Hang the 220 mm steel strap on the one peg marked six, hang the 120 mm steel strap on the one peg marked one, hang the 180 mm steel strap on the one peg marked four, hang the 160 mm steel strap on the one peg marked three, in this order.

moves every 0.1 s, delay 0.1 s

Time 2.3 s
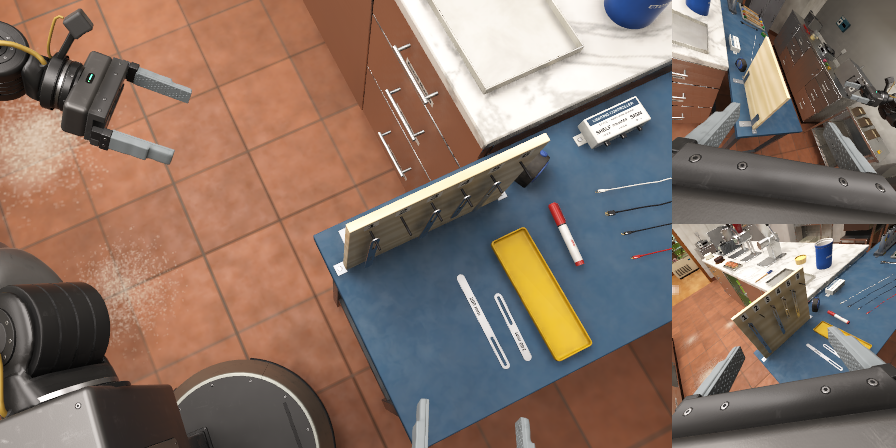C575 R540679239514544588598506481110e561669129 L449671330590538480497459409110e346684313

hold
B501500505
B504500517
B508500533
L499501501 B512501548
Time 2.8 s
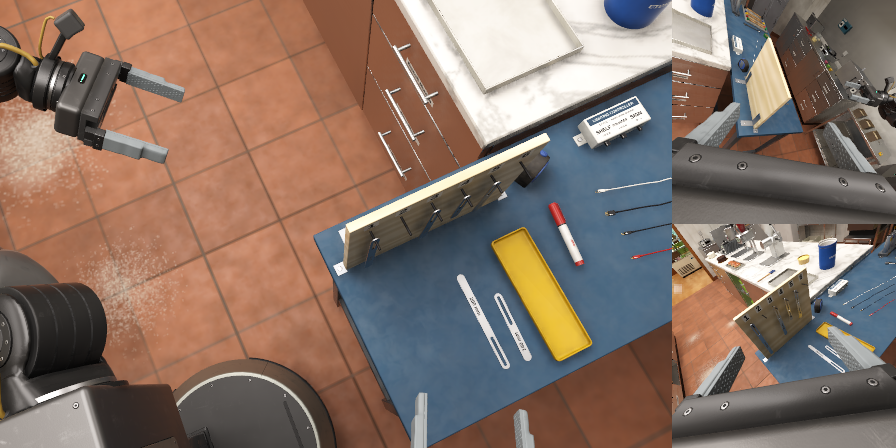C575 R539679245510544589599506486110e566669136 L444670330591538485502460409110e342684310

R500501503 B515501560
B517501568
L499500501 B518501571
B517501570
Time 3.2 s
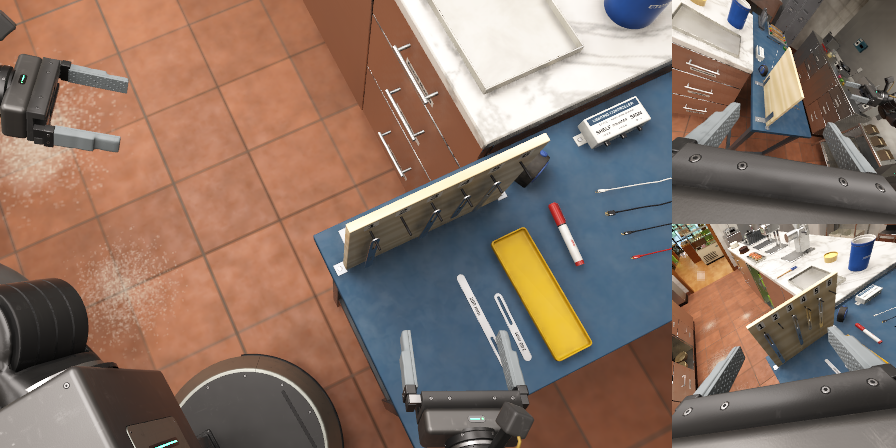C575 R534679269493544589600506505110e580669167 L424671335592539502519459411110e328684294

B516501564
L500499499 B514501555
B511500542
B506500525
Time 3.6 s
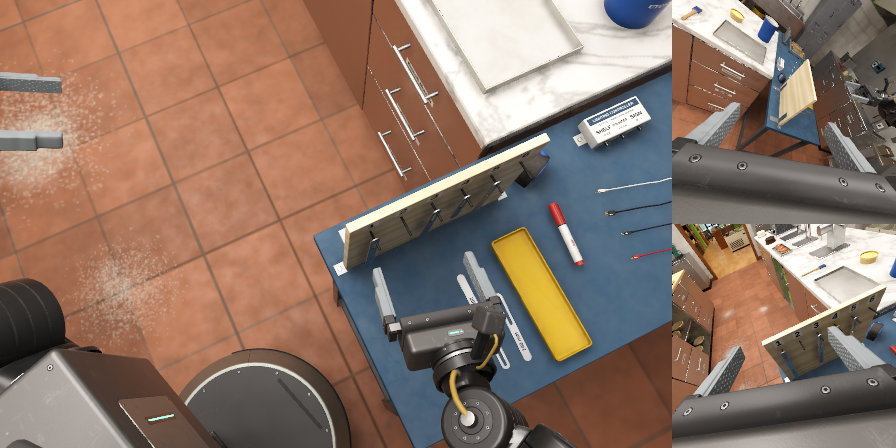C575 R526679286480544587598506520110e587669190 L408671335591538516532459415110e320684281

R501499498 L501499499
L502499498
hold
hold
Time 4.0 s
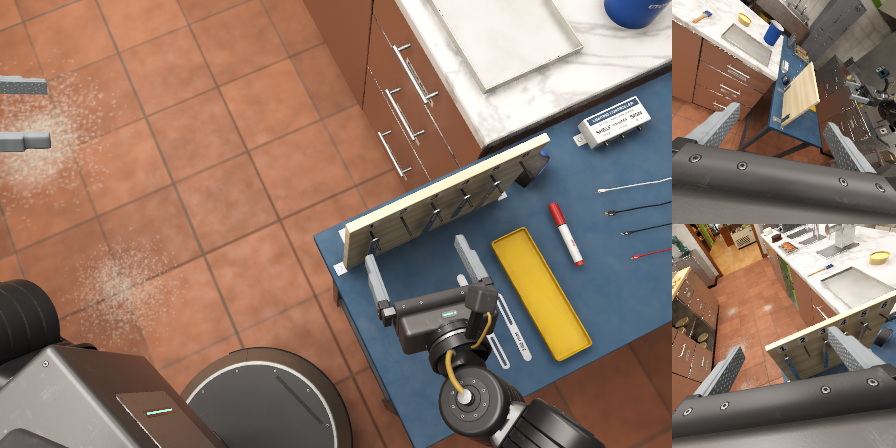C575 R524679289477544587597506523110e589669197 L405671334590538519535459415110e317684277

hold
hold
hold
hold
